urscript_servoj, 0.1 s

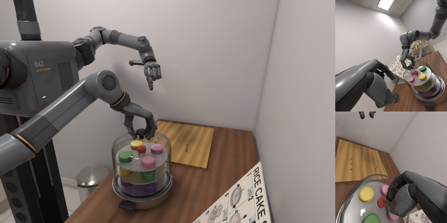R joints 28 45 -37 136 42 -80 30, 471 -48 226, 1 3 -100, 76 65 3, 24, tips 17 29 122, 26 72 124, 6 67 124, -14 66 121. L joints 95 126 -96 136 164 -36 -70, 429 226 334, 25 -43 -87, -43 75 -50, 22, tips 17 -20 123, 26 -73 125, 6 -44 74, -13 -40 67. Torso joints 762. Base. Camera 705 -627 544, -22 91 -35, 97 24 1
servoj([0.4960, 0.7896, -0.6512, 2.3732, 0.7314, -1.4018, 0.5203]) # right
rq_move(190) # right
set_thumb([0.017, 0.029, 0.122]) # right
set_index([0.026, 0.072, 0.124]) # right
set_middle([0.006, 0.067, 0.124]) # right
set_ring([-0.014, 0.066, 0.121]) # right
servoj([1.6538, 2.1981, -1.6742, 2.3737, 2.8628, -0.6241, -1.2298]) # left
rq_move(197) # left
set_thumb([0.017, -0.020, 0.123]) # left
set_index([0.026, -0.073, 0.125]) # left
set_middle([0.006, -0.044, 0.074]) # left
set_ring([-0.013, -0.040, 0.067]) # left
set_torso([0.762])
set_base([0.000, 0.000, 0.0000])

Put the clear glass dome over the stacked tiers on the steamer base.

servoj([0.4938, 0.7898, -0.6528, 2.3731, 0.7287, -1.4000, 0.5200]) # right
rq_move(75) # right
set_thumb([0.017, 0.000, 0.122]) # right
set_index([0.028, 0.091, 0.124]) # right
set_middle([0.006, 0.086, 0.124]) # right
set_ring([-0.016, 0.080, 0.121]) # right
servoj([1.6539, 2.1983, -1.6730, 2.3741, 2.8624, -0.6242, -1.2284]) # left
rq_move(196) # left
set_base([0.000, 0.000, 0.0001])
